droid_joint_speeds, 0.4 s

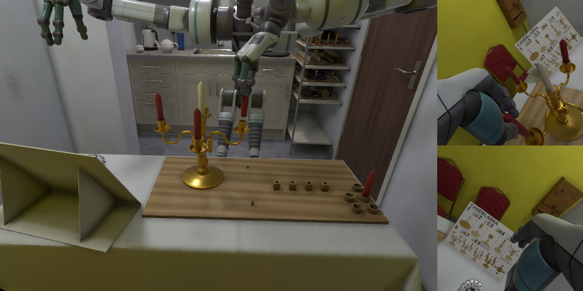R joints 32 97 14 114 89 -72 26, 605 -509 484, 0 0 -100, 100 0 0, 119, tips 21 -14 152, 30 130 154, 6 130 155. L joints 138 50 -106 131 68 -59 63, 602 54 347, 0 -4 -100, -89 45 -2, 8, tips 21 -44 153, 33 -72 155, 8 -73 154. Torso joints 455. Base. Camera 1419 96 565, -88 -14 -46, -16 99 1

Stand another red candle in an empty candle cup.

[0.00, 0.00, 0.00, 0.00, 0.00, 0.00, 0.00, 0.00, 0.000, 0.000, 0.000, 0.000, 0.000, 0.000, 0.000, 0.000, 0.000, -0.03, 0.02, 0.00, 0.02, -0.05, 0.02, 0.02, 1.00, 0.000, 0.000, 0.000, -0.001, 0.003, -0.001, 0.000, 0.000, 0.000, 0.000, 0.000, 0.000, 0.000]
